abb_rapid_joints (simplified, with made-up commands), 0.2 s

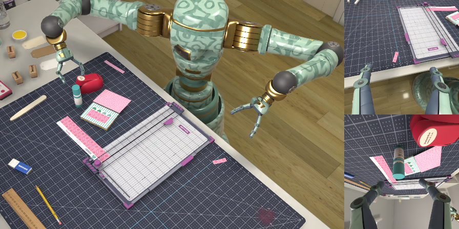R joints 117 108 -89 112 116 -80 -133, 326 -368 876, 40 44 -80, -76 66 -2, 53, tips 0 -32 96, 0 32 97. L joints 134 84 -111 127 -75 52 -98, 398 190 890, 46 -54 -71, -77 -64 0, 83, tips 0 50 96, 0 -49 97. Torso joints 193. Camera 1195 85 1838, -63 -9 -77, -20 98 5
T_ROB_R: MoveAbsJ [117.4,107.6,-88.7,112.0,115.9,-79.7,-133.4], v10, fine, tool0;
T_ROB_R: g_MoveTo 53.2;
T_ROB_R: Set_thumb [0.0,-32.4,96.2];
T_ROB_R: Set_index [0.0,31.7,97.0];
T_ROB_L: MoveAbsJ [134.2,84.0,-111.2,127.3,-74.6,52.2,-98.3], v10, fine, tool0;
T_ROB_L: g_MoveTo 83.2;
T_ROB_L: Set_thumb [0.0,49.6,96.5];
T_ROB_L: Set_index [0.0,-49.2,96.9];
Set_torso [192.5];

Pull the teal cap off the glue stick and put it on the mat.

T_ROB_R: MoveAbsJ [116.7,112.9,-93.6,110.5,118.7,-73.9,-139.1], v150, fine, tool0;
T_ROB_R: g_MoveTo 53.6;
T_ROB_R: Set_thumb [0.0,-32.6,96.1];
T_ROB_R: Set_index [0.0,31.9,97.0];
T_ROB_L: MoveAbsJ [134.2,83.9,-111.3,127.2,-74.6,52.2,-98.3], v10, fine, tool0;
T_ROB_L: Set_thumb [0.0,49.0,96.6];
T_ROB_L: Set_index [0.0,-48.5,97.3];
